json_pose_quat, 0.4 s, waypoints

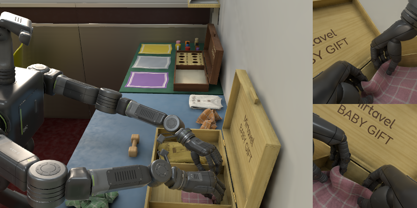R 785 -201 840, 44 16 -88, 89 8 46, 9, tips 15 36 124, 21 61 125, 4 59 125, -13 55 121, -28 56 110. L 778 -114 846, 34 -44 -83, -68 49 -54, 16, tips 15 -31 124, 21 -63 126, 4 -63 125, -13 -63 122, -28 -65 109. Base. Camera 672 -944 1561, -8 88 -47, 100 8 -1
{"right": {"position": [0.785, -0.201, 0.840], "rotation": [0.114, 0.645, 0.725, 0.213], "gripper": 0.009, "thumb": [0.015, 0.036, 0.124], "index": [0.021, 0.061, 0.125], "middle": [0.004, 0.059, 0.125], "ring": [-0.013, 0.055, 0.121], "little": [-0.028, 0.056, 0.110]}, "left": {"position": [0.778, -0.114, 0.846], "rotation": [0.059, -0.416, 0.862, -0.285], "gripper": 0.016, "thumb": [0.015, -0.031, 0.124], "index": [0.021, -0.063, 0.126], "middle": [0.004, -0.063, 0.125], "ring": [-0.013, -0.063, 0.122], "little": [-0.028, -0.065, 0.109]}, "base": [0.000, 0.000, 0.000]}

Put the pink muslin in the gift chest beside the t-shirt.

{"right": {"position": [0.790, -0.200, 0.839], "rotation": [0.123, 0.646, 0.720, 0.222], "gripper": 0.008}, "left": {"position": [0.782, -0.114, 0.845], "rotation": [0.070, -0.413, 0.859, -0.295], "index": [0.021, -0.063, 0.125], "ring": [-0.013, -0.062, 0.122]}}
